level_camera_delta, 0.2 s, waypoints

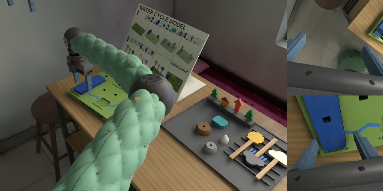R -252 720 968, 0 100 0, 74 0 -67, 70. L -486 440 1114, 0 100 0, 88 0 -47, 110. Camera 776, 0 63 78, 100 0 0

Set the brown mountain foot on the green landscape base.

R537469483500500500500 L500499499
